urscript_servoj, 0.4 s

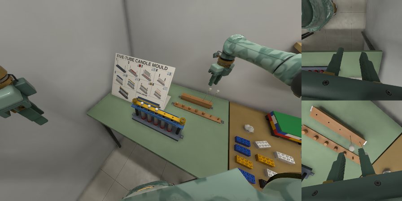R joints 94 58 -89 65 123 -108 35, 539 -488 999, -1 -1 -100, 11 -99 1, 28. L joints 97 64 -70 124 154 -137 -120, 379 283 1118, 0 1 -100, 80 59 0, 35. Torso joints 344. Base. Camera 141 -16 1379, 66 -14 -74, -21 -98 0
servoj([1.6459, 1.0080, -1.5608, 1.1266, 2.1550, -1.8898, 0.6140]) # right
rq_move(189) # right
servoj([1.6958, 1.1103, -1.2156, 2.1557, 2.6825, -2.3927, -2.0953]) # left
rq_move(174) # left
set_torso([0.344])
set_base([0.000, 0.000, 0.0000])

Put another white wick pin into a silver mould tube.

servoj([1.5869, 1.0057, -1.5562, 1.1249, 2.1098, -1.8146, 0.5885]) # right
set_base([0.000, 0.000, -0.0004])
